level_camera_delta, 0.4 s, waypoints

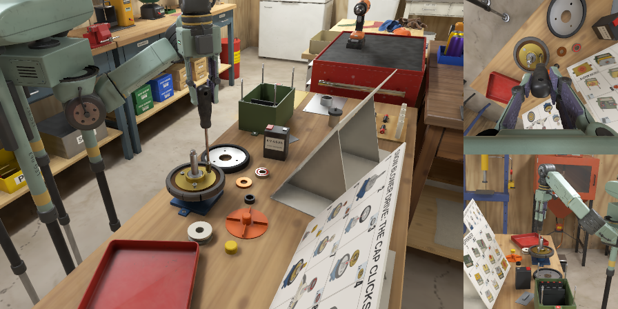R -70 287 727, 2 100 -6, 92 0 38, 31. Base. Camera 570, -1 53 85, 100 2 0

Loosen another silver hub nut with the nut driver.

R500503499500500500491 B500500500
